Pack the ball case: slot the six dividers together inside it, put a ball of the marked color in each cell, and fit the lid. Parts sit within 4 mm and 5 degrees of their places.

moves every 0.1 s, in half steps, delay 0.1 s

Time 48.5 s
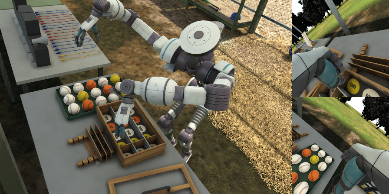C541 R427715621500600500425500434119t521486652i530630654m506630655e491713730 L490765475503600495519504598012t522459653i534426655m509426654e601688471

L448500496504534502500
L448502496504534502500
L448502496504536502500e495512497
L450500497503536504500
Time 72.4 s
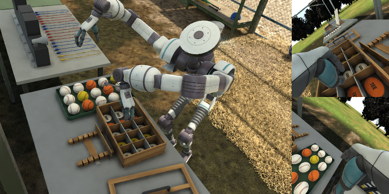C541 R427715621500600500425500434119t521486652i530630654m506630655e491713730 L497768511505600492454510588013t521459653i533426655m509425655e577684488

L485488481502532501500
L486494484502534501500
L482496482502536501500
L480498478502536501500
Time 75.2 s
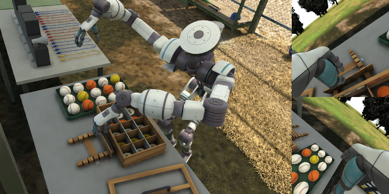C541 R427715621500600500425500434119t521486652i530630654m506630655e491713730 L467771480500600500587500550013t521459653i533426655m509425655e602705464

L496518507
L492536516
L491542518
L492534512
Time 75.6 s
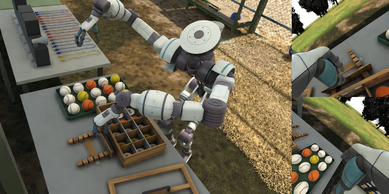C541 R427715621500600500425500434119t521486652i530630654m506630655e491713730 L466776482500600500587500550013t521459653i533426655m509425655e600708465

L496530507e493510501
L499526502e495504502
L498522499
L496518498
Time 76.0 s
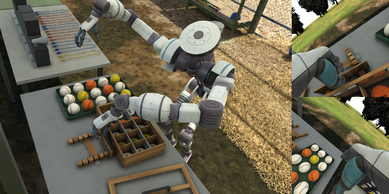C541 R427715621500600500425500434119t521486652i530630654m506630655e491713730 L465782483500600500587500550013t521459653i533426655m509425655e599710465

L498514499
L498504499
hold
Lt500497500i500505500m500504500
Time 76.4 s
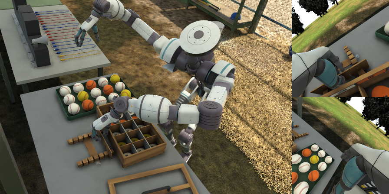C541 R427715621500600500425500434119t521486652i530630654m506630655e491713730 L465784483500600500587500550013t521459653i533426655m509425655e598711465

Lt500495500i500506500m500505500
Li500507500m500505500
Lt500496500i500507500m500505500
Lt500496500i500505499m500505500
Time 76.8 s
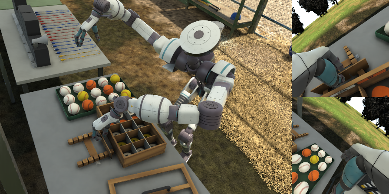C541 R427715621500600500425500434119t521486652i530630654m506630655e491713730 L465784483500600500587500550003t521454653i533432655m509430655e598711465

Lt500499500i500503499m500501500
Lt501493497i499504498m500502498
Lt502487495i498507497m500504497
Lt502483494i498509496m500506496
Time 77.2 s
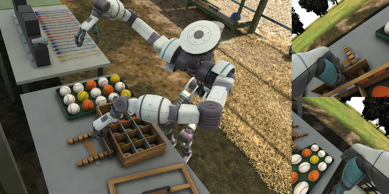C541 R427715621500600500425500434119t521486652i530630654m506630655e491713730 L465784483500600500586500550000t521454653i534434655m509432654e598711465

hold
hold
Li498509497
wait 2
L500470500
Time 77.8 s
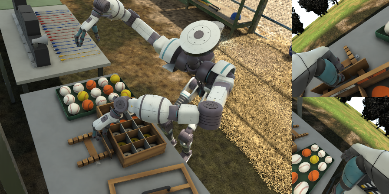C541 R427715621500600500425500434119t521486652i530630654m506630655e491713730 L465784483500600500586500550000t522453653i534434655m509433654e598711465

L500440500
Re500502500 L500410500e508456506
L501400503e508446511
L505408512e508450511
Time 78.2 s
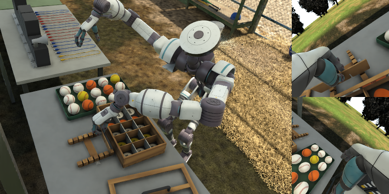C541 R427715621500600500425500434119t521486652i530630654m506630655e491713730 L465767483500600500586500550000t521453653i534434655m509432654e600703466

L508428520500496500500
L510456521500482500500
L509480522500470500500
L510492528498464499500e476468524
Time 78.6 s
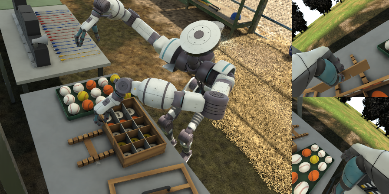C541 R427715621500600500425500434119t521486652i530630654m506630655e491713730 L467757487499600500580501560000t521453653i534434655m509432654e599696469

L513496531496464500500e478466525
L516496540496464500500e476470526
L516498540497464501500e470474527
L516500540498464499500
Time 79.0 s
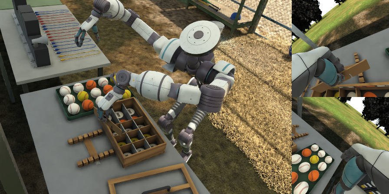C541 R427715621500600500425500434119t521486652i530630654m506630655e491713730 L470756495499600498560502580000t521453653i534434655m509432654e594689474

L517502538498464499500e463496524
L516500540496464498500e461512518
L516502540496464498500
L517502542498464499500
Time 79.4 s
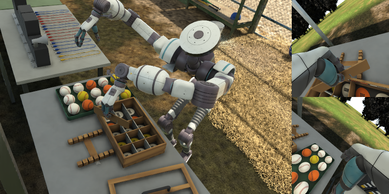C541 R427715621500600500425500434119t521486652i530630654m506630655e491713730 L474756503500600496537504593000t521453653i534434655m509432654e587690478

L517500542498464499500
L516500540496464498500e461486536
L516500540496464498500e462476543
L515500541498464499500e462478543
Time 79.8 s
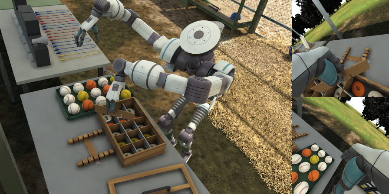C541 R427715621500600500425500434119t521486652i530630654m506630655e491713730 L478756511500600494510506599000t521453653i534434655m509432654e579687486

L515500541498464499500e462490539
L516500540498464499500e461498536
L516502540498464499500e465500534
L516500540498464499500e470490536
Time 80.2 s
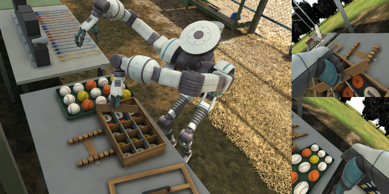C541 R427715621500600500425500434119t521486652i530630654m506630655e491713730 L481756520502600493483507598000t521453653i534434655m509432654e572685493

L516500540499464497500e467502533
L512500533499464497500e469506529
L510504525498466499500e474494534
L510516521498476499500e483494525
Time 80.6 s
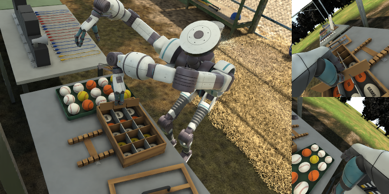C541 R427715621500600500425500434119t521486652i530630654m506630655e491713730 L484756527504600492457509590000t521452653i534434655m509432654e566684500

L508522520e489508508
L503516511
L501506503t503484495m499506498
hold
